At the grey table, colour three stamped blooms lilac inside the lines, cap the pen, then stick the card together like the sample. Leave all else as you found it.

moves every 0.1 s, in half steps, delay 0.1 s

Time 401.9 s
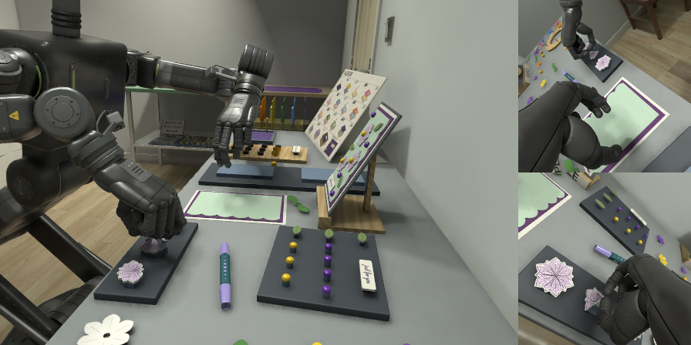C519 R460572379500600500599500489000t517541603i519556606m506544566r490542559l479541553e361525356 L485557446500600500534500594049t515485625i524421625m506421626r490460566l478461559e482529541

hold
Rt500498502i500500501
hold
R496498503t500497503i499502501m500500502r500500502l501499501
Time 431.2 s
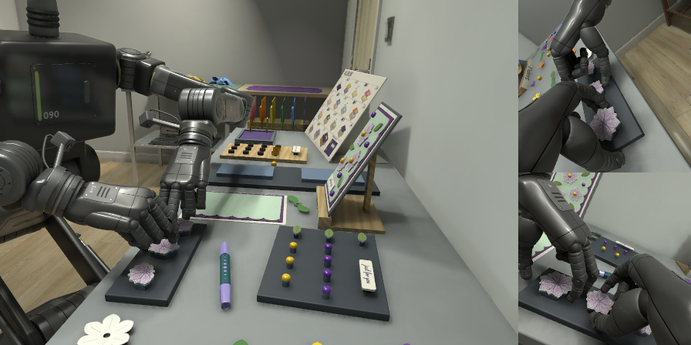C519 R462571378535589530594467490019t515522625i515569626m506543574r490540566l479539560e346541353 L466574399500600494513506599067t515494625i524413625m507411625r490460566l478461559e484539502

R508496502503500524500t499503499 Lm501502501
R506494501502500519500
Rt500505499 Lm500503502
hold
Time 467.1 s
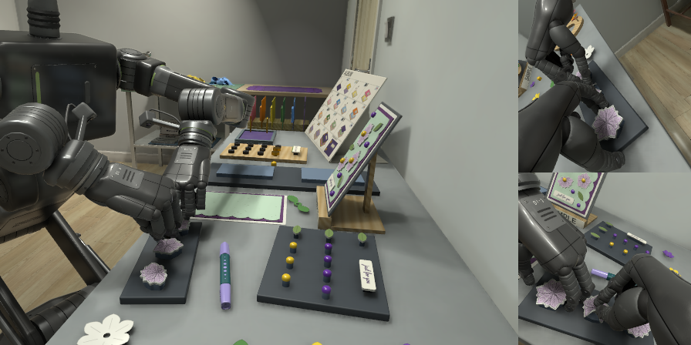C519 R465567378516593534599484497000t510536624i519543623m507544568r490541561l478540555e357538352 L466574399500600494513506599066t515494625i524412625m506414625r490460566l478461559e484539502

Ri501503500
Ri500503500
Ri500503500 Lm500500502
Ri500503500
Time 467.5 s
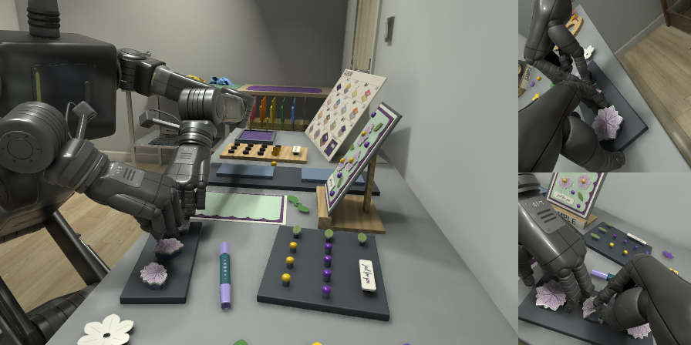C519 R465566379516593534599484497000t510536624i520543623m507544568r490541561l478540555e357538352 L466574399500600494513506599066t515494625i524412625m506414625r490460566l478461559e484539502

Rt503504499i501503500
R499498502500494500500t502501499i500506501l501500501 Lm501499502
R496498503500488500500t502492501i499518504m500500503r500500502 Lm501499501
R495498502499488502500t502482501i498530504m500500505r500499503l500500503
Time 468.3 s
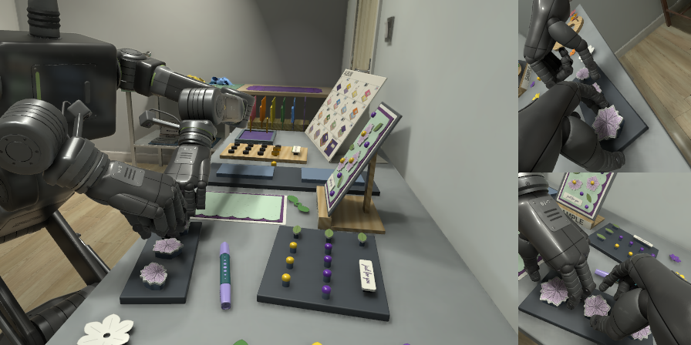C519 R464566379511593535599487504027t513518625i518576627m507544574r490539565l478540558e359538352 L466574399500600494513506599066t515494625i524412625m506414625r490460566l478461559e484539502

R499502502499500511500t501501500r500501501
R499504502500500509500l501499501
R501506503500500509500
R502506501500500509500t501501500i500499500
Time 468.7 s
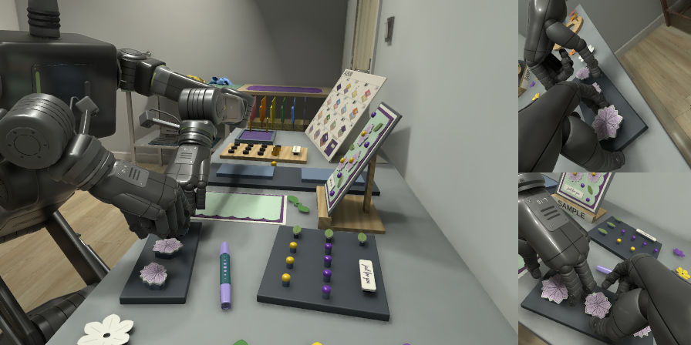C519 R464567379504594535600494504027t514518625i516576626m507544574r490540566l479540559e362537353 L466574399500600494513506599067t515494625i524412625m506413625r490460566l478461559e484539502

R504506502499500511500
R504504502t501501500i499498500
R505502503498500504500i499499500 Lm500497502
hold
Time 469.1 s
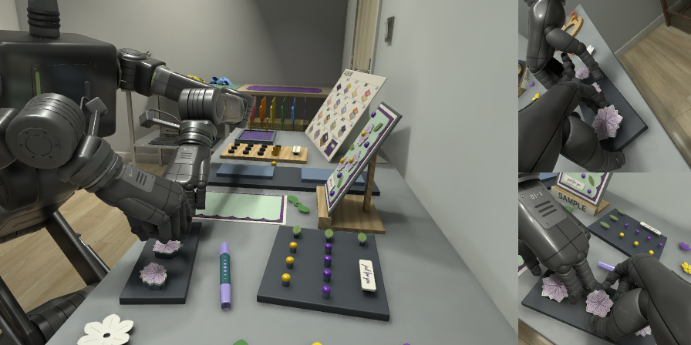C519 R464568379499594534600500504025t515519625i516575626m507544574r490540566l479539560e364537353 L466574399500600494513506599067t515494625i524412625m506413625r490460566l478461559e484539502

hold
hold
R500504500500500496500t500497500i500503500
R501508498501500494500t500494500i500506500
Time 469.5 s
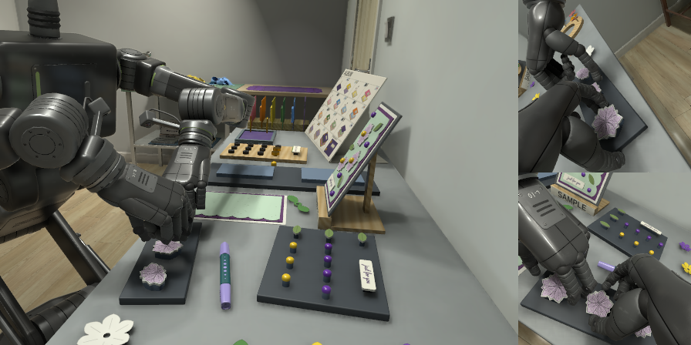C519 R465569379500594534600499504026t515519625i515575626m507544574r490540566l479539560e364537353 L466574399500600494513506599067t515494625i524412625m506412625r490460566l478461559e484539502

R503514499501500494500
R506514501501500494500
R505514503
R505512503
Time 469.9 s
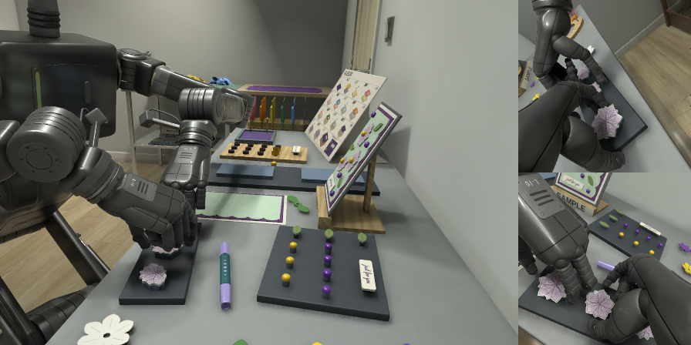C519 R466572378504594535600495504033t515513625i515580626m507544574r490540566l479539560e363539353 L466574399500600494513506599067t515494625i524412625m506412625r490460566l478461559e484539502

R505508503 Lm500498501
R506504501
R506500501
Lm501499501
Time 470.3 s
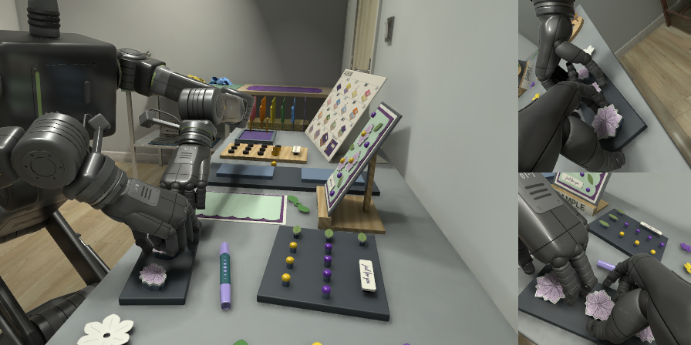C519 R467573378503594535600495504036t515511625i515580626m507544574r490540566l479539560e364540354 L466574399500600494513506599067t515494625i524412625m506412625r490460566l478461559e484539502

R503496504t500503500
R503494504e501490498
R501490503499500497500t500503499e499490497
R502486501498500495500t500504499 Lm500500502
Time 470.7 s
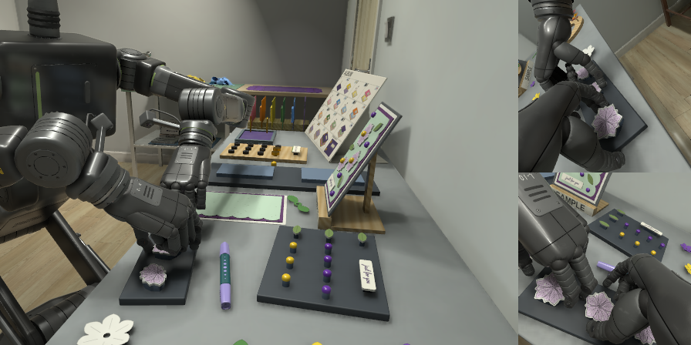C519 R467572378504594534600495504036t515511625i515580626m507544574r490540566l479539560e364538354 L466574399500600494513506599067t515494625i524412625m507412625r490460566l478461559e484539502

R502484501499500493500
R504484502500500491500t500505500
R504486502501500489500t500505500
R502488501501500489500t500502500i500498500 Lm501500501
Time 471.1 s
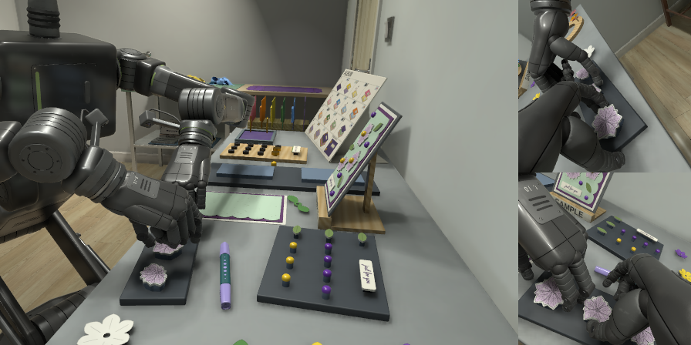C519 R468569378510593534599488504034t515513624i515580626m507544574r490540566l479539560e363539353 L466574399500600494513506599067t515494625i524412625m506412626r490460566l478461559e484539502

R499490502501500489500t500505500i500495500
R499494502500500491500t500509500i501491499m500500497r500500497l500500497 Lm501501501
R496494503499500493500t501513499i501488498
R496496503501500494500t500508499i500493499m500500497r500500497l501500497
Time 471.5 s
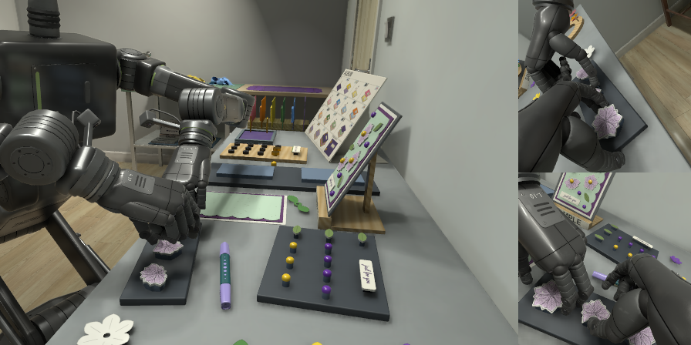C519 R468568378515593534598482504024t515519624i516572625m507544572r490540564l479539557e360540353 L466574399500600494513506599067t515494625i524412625m506412626r490460566l478461559e484539502

R496498503501500494500t500507499i500495499m500500497r500500497l501501498
R497496501500500496500t500502499i500501500m500500497r500500497l501501498 Lm500501501
R495498502t501504499i501498499m500500497r500500497l500500498 Lm500501500
Rt500501500i500502501m500500497r500500497l500500498
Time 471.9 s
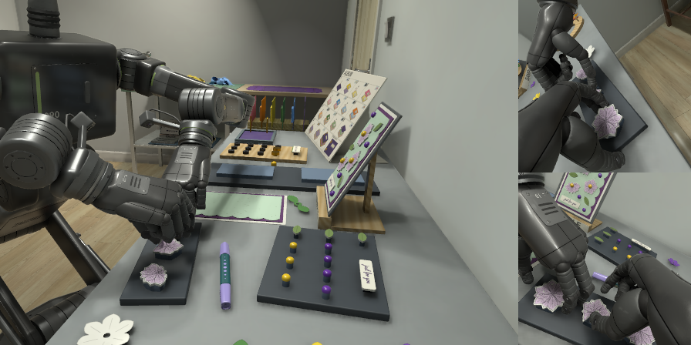C519 R467568378518592535598479504018t515523623i516568624m507544568r490540561l479540555e358540353 L466574399500600494513506599067t515494625i524412625m506412625r490460566l478461559e484539502

R496498503t500504500i500498500m500500497l500500498
R496498503t500501500i500502501m500500497r500501497l500501498
Rt500504499i500498499m500500497l500501498
R496500503i500498499m500501498 Li500501500m500502501
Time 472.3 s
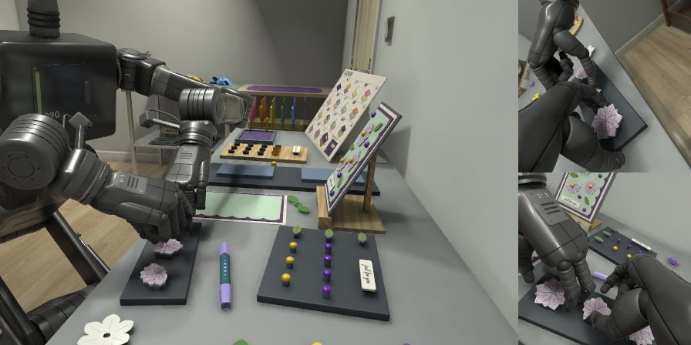C519 R467568378518592535598479504017t515524623i516568624m507544565r490541558l479541552e358540353 L466574399500600494513506599067t515494625i524412625m506412625r490460566l478461559e484539502

Rt501512498i501489498m500501498r499501499l500501499
R497498501l500501499
Rt501510498r499501499
Rt500509498i500494499r500501499 Lm500502502
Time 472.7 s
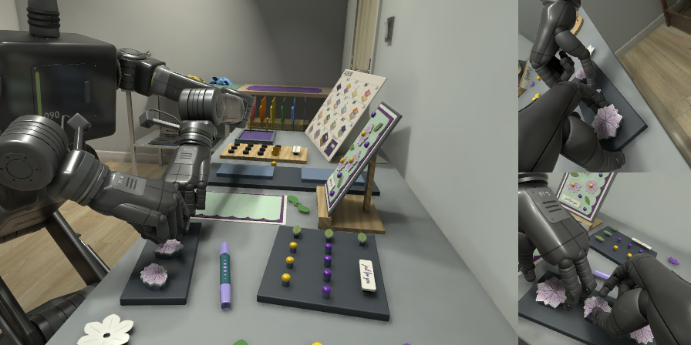C519 R466569378518592535598479504005t516531623i517558622m507545563r490542557l478542551e357540353 L466574399500600494513506599067t515494625i524413625m506412625r490460566l478461559e484539502

Rt500509498r500502499
Ri500496499
Rt500503500i499502501m500500501r500501500
Rt499493502i498511503m499499512r500497510l501497509 Lm501502501
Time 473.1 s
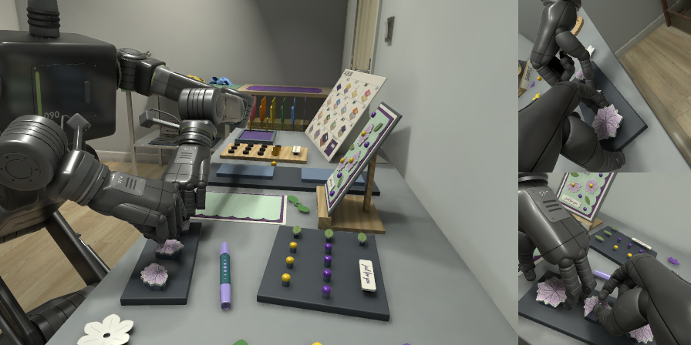C519 R466569378518592535598479504000t516534623i517554622m507545563r490543556l478542551e357540353 L466574399500600494513506599067t515494625i524413625m506413626r490460566l478461559e484539502

R499500502t499492502
R499502502t499492502
Ri500502501m500500502r500500502l500500502
Rt499496501m500500501r500500501
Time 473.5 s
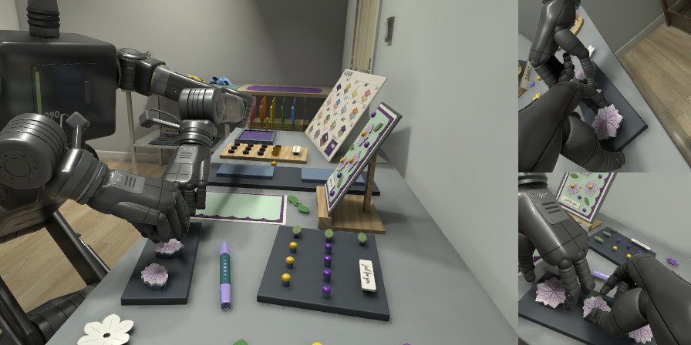C519 R466568378518592535598479504014t516525625i515566625m506543574r490540565l479539560e357540353 L466574399500600494513506599066t515494625i524413625m506413625r490460566l478461559e484539502

hold
hold
R501506503t498502500 Lm501501501
R501506503t498504500
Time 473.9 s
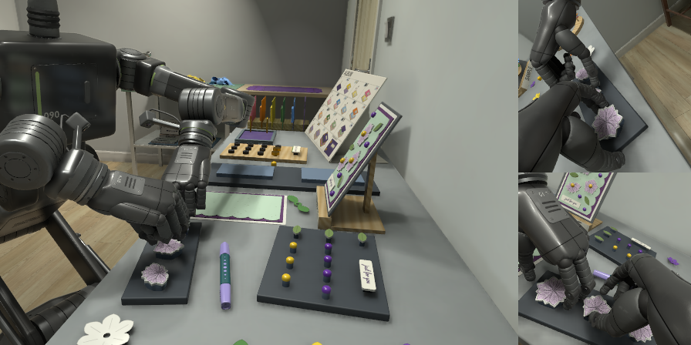C519 R466569378518592535598479504017t516522625i515566626m506543574r490540566l479539559e357540353 L466574399500600494513506599066t515494625i524413625m506413625r490460566l478461559e484539502

Rt498505499
Rt498507499
Rt498507499
Rt498507499
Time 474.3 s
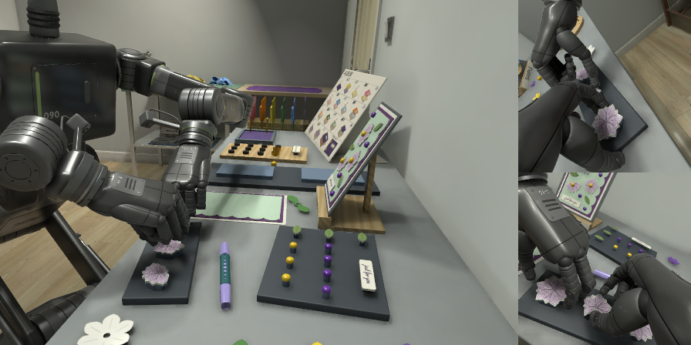C519 R466569378518592535598479504013t515526625i515566626m506543574r490540566l479539559e357540353 L466574399500600494513506599066t515494625i524413625m506413625r490460566l478461559e484539502

Rt498506499
R501502503
R504500502500496500500t498503499
R505498503 Lm501500501
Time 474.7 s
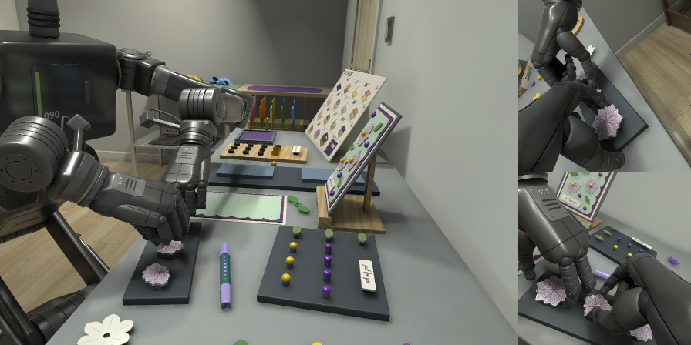C519 R466569378518592535598479504009t515530624i515566626m506543574r490540566l479539559e357541353 L466574399500600494513506599066t515494625i524413625m506413625r490460566l478461559e484539502

Rt498501499
R504496502
Rt498501500
hold
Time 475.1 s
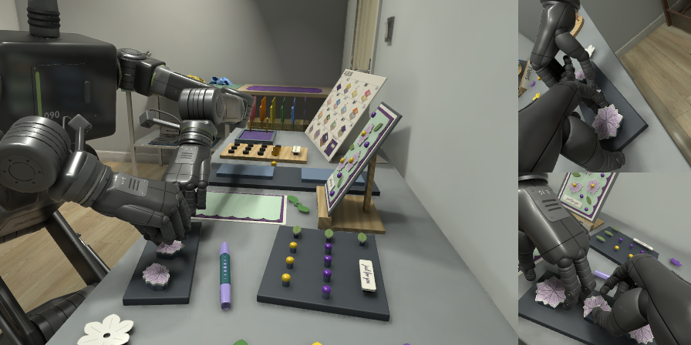C519 R467569378517592535598480505010t515529624i515566626m506543574r490540566l479539559e358541353 L466574399500600494513506599067t515494625i524413625m506413625r490460566l478461559e484539502

Rt499501500
hold
hold
R502500501
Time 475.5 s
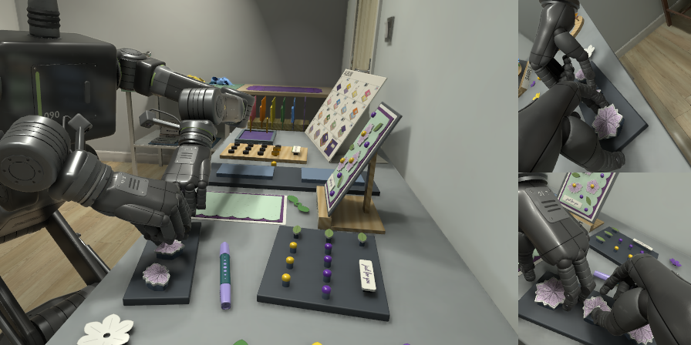C519 R467569378517592535598479505011t515528624i515566626m506543574r490540566l479539559e358541353 L466574399500600494513506599067t515494625i524413625m506413625r490460566l478461559e484539502

R502502501
R499504502
hold
hold
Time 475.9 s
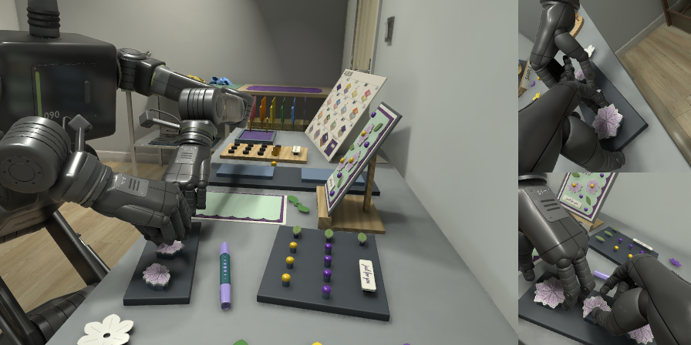C519 R467569378518592535598479505010t515529624i515566626m506543574r490540566l479539559e358541353 L466574399500600494513506599067t515494625i524413625m506412625r490460566l478461559e484539502

R501502503
hold
Rt499500500
hold
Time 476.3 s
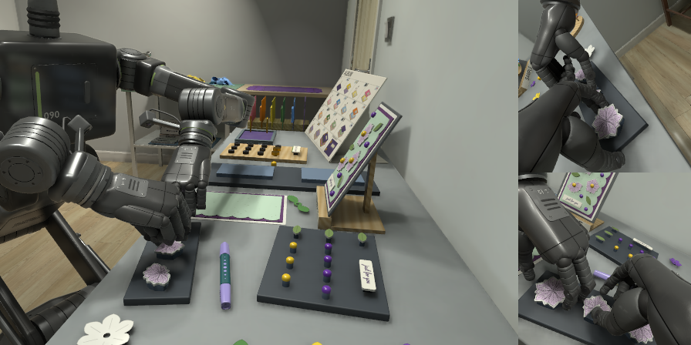C519 R467569378518592535598479505010t515529624i515566626m506543574r490540566l479539559e358541353 L466574399500600494513506599067t515494625i524413625m506413625r490460566l478461559e484539502

R501502503t498500500
R501504503t498500500
hold
R501506503
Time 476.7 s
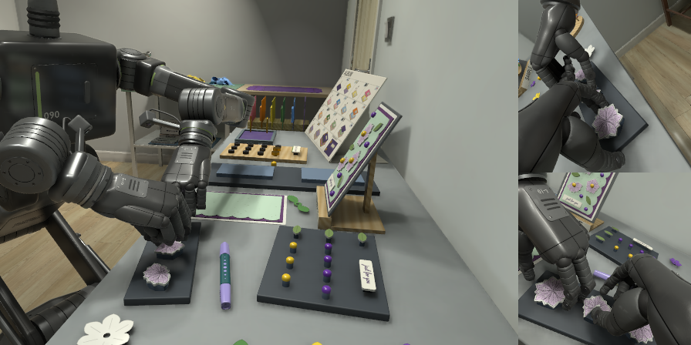C519 R467569378518592535598479505011t515529624i515566626m506543574r490540566l479539559e358541353 L466574399500600494513506599067t515494625i524413625m506413625r490460566l478461559e484539502

Rt498500500
hold
hold
R501504503498500504500t498500500
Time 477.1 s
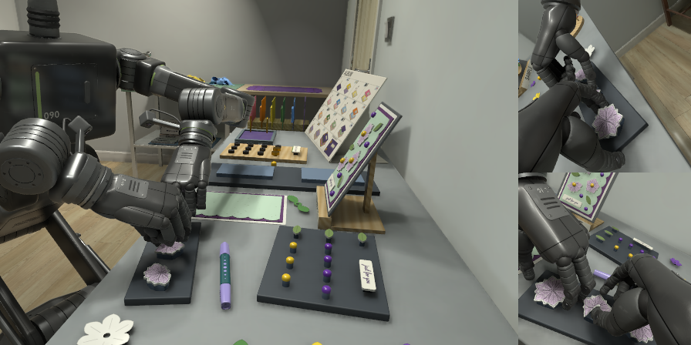C519 R467570378517592535598479505011t515528624i515566626m506543574r490540566l479539559e358541353 L466574399500600494513506599067t515494625i524413625m506413625r490460566l478461559e484539502

R502504501498500508500t498500500
R504504502499500511500
R504504502500500513500
Rt498502500
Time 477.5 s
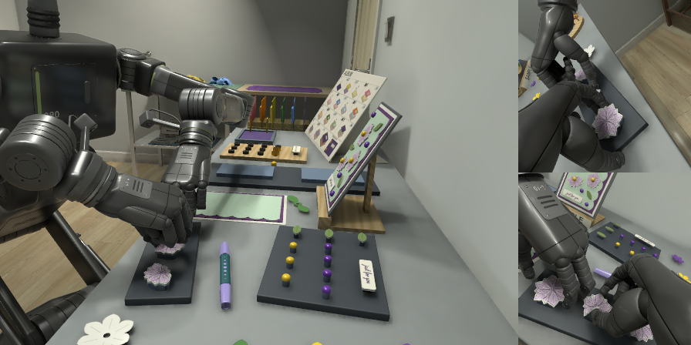C519 R467570378510593535599487505013t515526625i515566626m506543574r490540566l479539559e361540353 L466574399500600494513506599067t515494625i524413625m506413625r490460566l478461559e484539502

hold
Rt498503500
Rt499501500i500497500
Rt500501500i500495500
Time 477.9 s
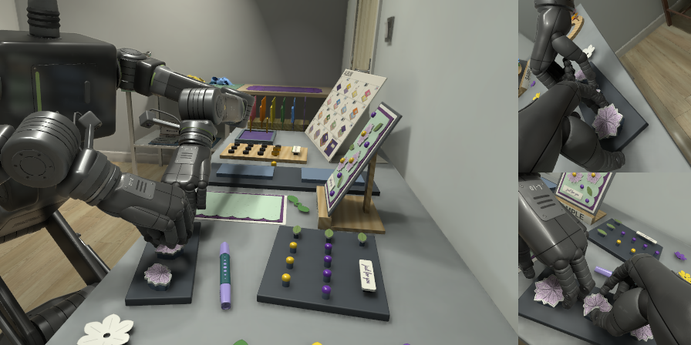C519 R467570378510593535599487505012t515527625i515565626m506543574r490540566l479539559e362540353 L466574399500600494513506599067t515494625i524413625m506413625r490460566l478461559e484539502

Ri500495500
Ri500494500
Ri501494500
Ri501494500
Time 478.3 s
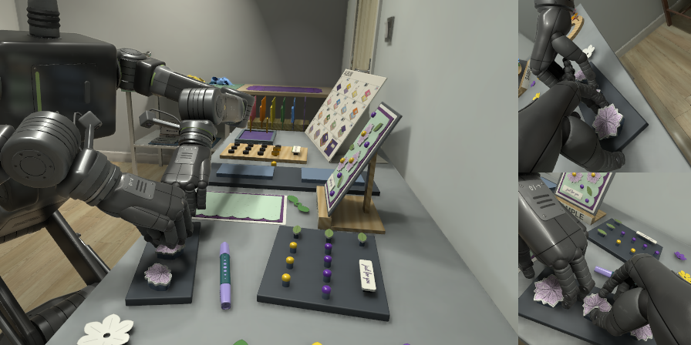C519 R467570378510593535599487505009t516527625i516558626m506543574r490540566l479539559e362540353 L466574399500600494513506599066t515494625i524413625m506413625r490460566l478461559e484539502

Ri501494500
Ri500494500
Rt499506499i500497499m500500499
Rt500512497i501492496m500500498r500501498l500500498
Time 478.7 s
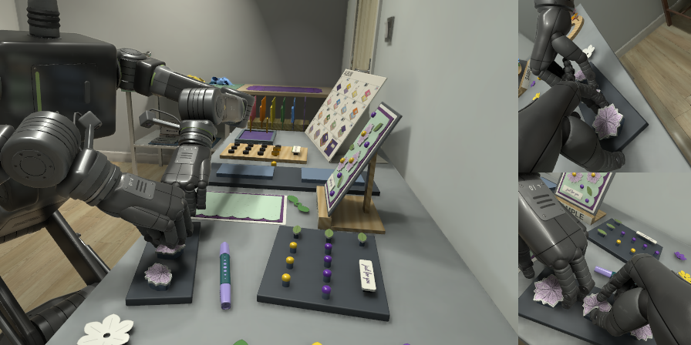C519 R467570378510593535599487505005t516527625i517551626m506543574r490540566l479539559e362540353 L466574399500600494513506599066t515494625i524413625m506413625r490460566l478461559e484539502

Rt501519494i503487493m500500497r500500497l501500497 Lm501499501
Rt501521493i503486492m500500497r500500497
Ri502490494m500500497r500500497l501501497
Rt501519494i501490495m500500497r500500497 Lm501499501
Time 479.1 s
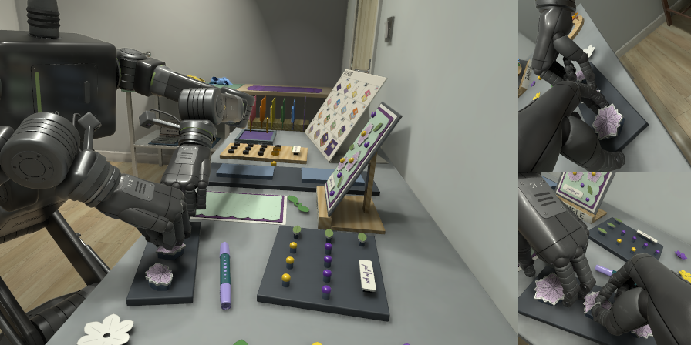C519 R467571378510593535599488505000t516532624i518545622m506543570r490540562l479540556e361540353 L466574399500600494513506599066t515494625i524413625m506413625r490460566l478461559e484539502

Rm500500497l500500498
Rm500500497r500500497l500500498
R503498504i501489495m500500497l500500498
Rm500500497r500501497l500501498
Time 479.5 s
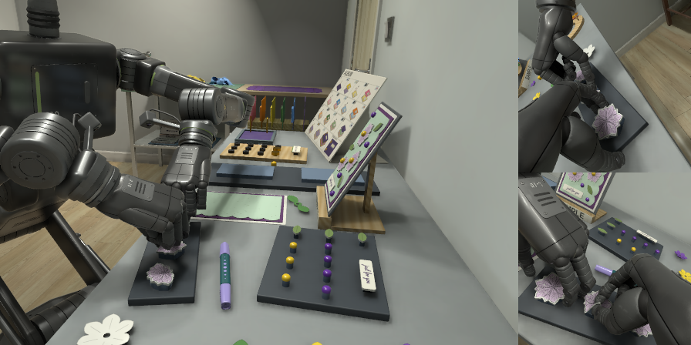C519 R467571378510593535599488505000t516533624i519546623m506543567r490540559l479540554e361540353 L466574399500600494513506599066t515494625i524413625m506413625r490460566l478461559e484539502

R500498504 Li500499500
Rm500500497r500501498l500501498
R498498504
R498498504
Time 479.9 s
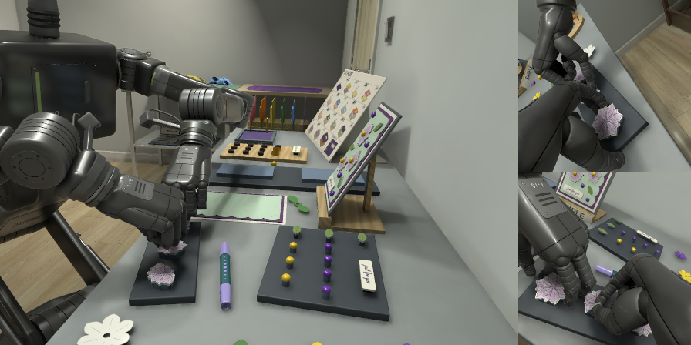C519 R467571378510593535599488505000t516533624i518546623m506543564r490541557l478541551e361540353 L466574399500600494513506599067t515494625i524412625m506413625r490460566l478461559e484539502

R496498503m500502499r500501499l500501499
Lm502498502
hold
Rr499501499
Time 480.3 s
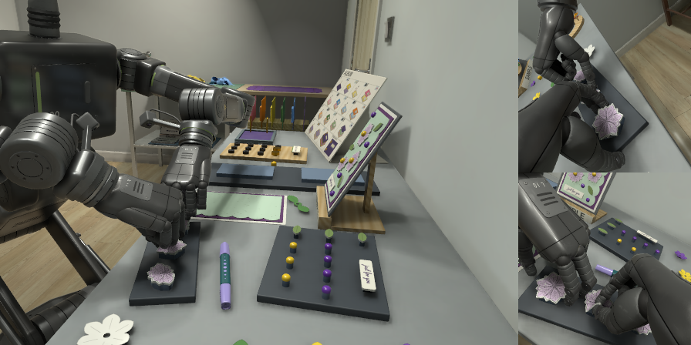C519 R466571378510593535599487505000t515533624i518546623m506545563r490543556l478542551e361540353 L466574399500600494513506599067t515494625i524412625m507413625r490460566l478461559e484539502

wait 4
R501496503t504526489i504481489
Rt505529487i505478486
R501494503t505532486i505476486 Lm501497501
R501492503
hold
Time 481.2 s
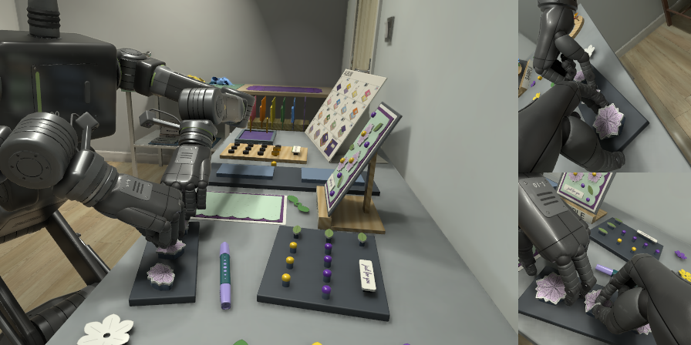C519 R466570378510593535599488505000t515534624i518545623m506545563r490543556l478542551e361540353 L466574399500600494513506599067t515494625i524412625m507413625r490460566l478461559e484539502

Ri505476485
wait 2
R501492503
R501490503
Lm500496502
R499488502
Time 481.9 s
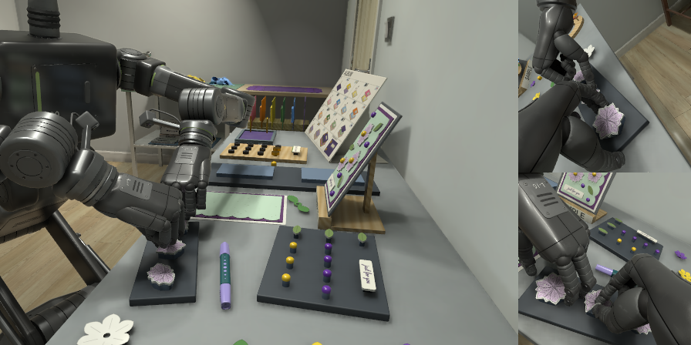C519 R466570378510593535599488505000t515534624i518545623m506545563r490543556l478542551e361540353 L466574399500600494513506599067t515494625i524412625m507413625r490460566l478461559e484539502

hold
hold
R501488503
R501486503
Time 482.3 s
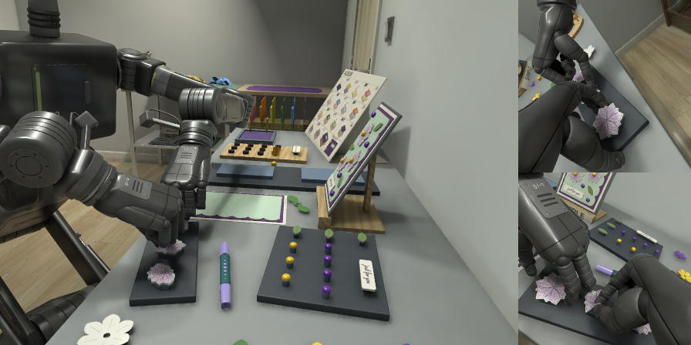C519 R466570378510593535599488505000t515534624i518546623m506545563r490543556l478542551e360539353 L466574399500600494513506599067t515494625i524412625m506413625r490460566l478461559e484539502

hold
R499484502
hold
Rt506532485 Lm500495501
hold
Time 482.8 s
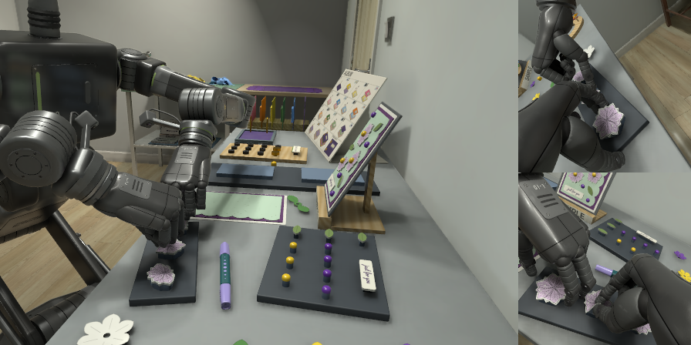C519 R466570378510593535599488505000t515534624i518546623m506545563r490543556l478542551e360539353 L466574399500600494513506599067t515494625i524412625m506413625r490460566l478461559e484539502

Rt504531485i505475484
hold
Li500501500
R499484502
R499482502
hold
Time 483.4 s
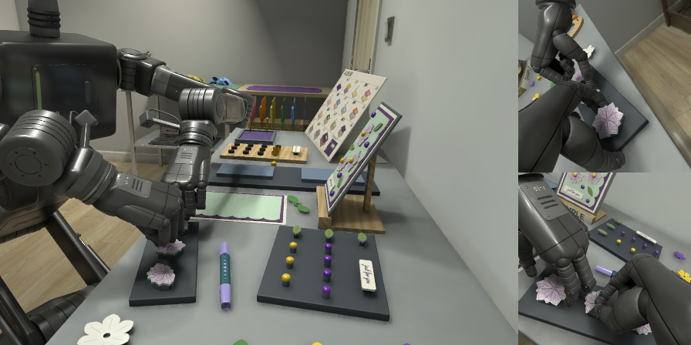C519 R466570378510593535599487505000t514534624i518546623m506545563r490543556l478542551e360539353 L466574399500600494513506599067t515494625i524412625m506412625r490460566l478461559e484539502

R499482502
Lm500496502
hold
Rt507534485i505475485
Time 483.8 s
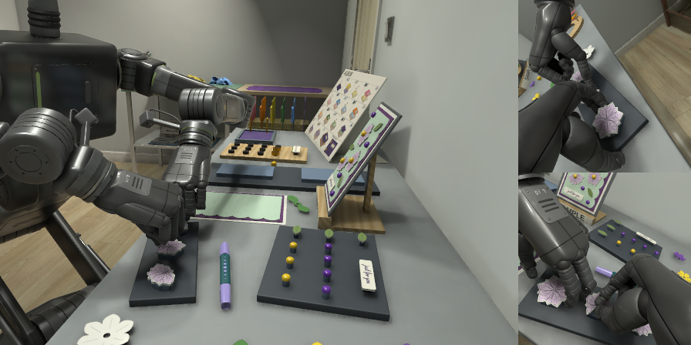C519 R466569378510593535599487505000t511535623i519542622m506545563r490543556l478542551e360539353 L466574399500600494513506599068t515494625i524412625m506411625r490460566l478461559e484539502

hold
Rt505523491i503482489
R500494500t502506498i501493496 Lm500498502
R500498500499498502500t500497500i500499499 Li500503500m501498501
